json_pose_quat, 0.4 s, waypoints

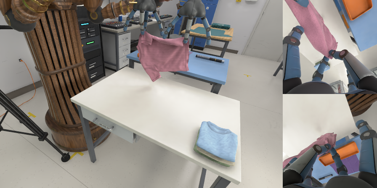R 536 218 1050, -1 -1 -100, -35 94 0, 0, tips 0 -8 180, 115 0 177, 0 11 180, -116 0 177. L 799 245 1050, 0 0 -100, -31 95 0, 0, tips 0 9 179, 115 0 177, 0 -10 180, -115 0 177. Base. Camera 1063 -553 1231, -45 69 -57, 81 58 6
{"right": {"position": [0.536, 0.218, 1.050], "rotation": [0.003, 0.176, -0.984, 0.002], "gripper": 0.000, "thumb": [0.000, -0.008, 0.180], "index": [0.115, 0.000, 0.177], "middle": [0.000, 0.011, 0.180], "ring": [-0.116, 0.000, 0.177]}, "left": {"position": [0.799, 0.245, 1.050], "rotation": [0.001, -0.156, 0.988, -0.002], "gripper": 0.000, "thumb": [0.000, 0.009, 0.179], "index": [0.115, 0.000, 0.177], "middle": [0.000, -0.010, 0.180], "ring": [-0.115, 0.000, 0.177]}, "base": [0.000, 0.000, 0.000]}

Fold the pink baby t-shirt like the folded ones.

{"right": {"position": [0.537, 0.221, 1.053], "rotation": [-0.001, 0.175, -0.985, 0.001], "thumb": [0.000, 0.021, 0.159], "middle": [0.000, -0.029, 0.148]}, "left": {"position": [0.798, 0.248, 1.052], "rotation": [0.000, -0.156, 0.988, 0.000], "thumb": [0.000, -0.018, 0.160], "middle": [0.000, 0.030, 0.148]}, "base": [0.000, 0.000, 0.001]}
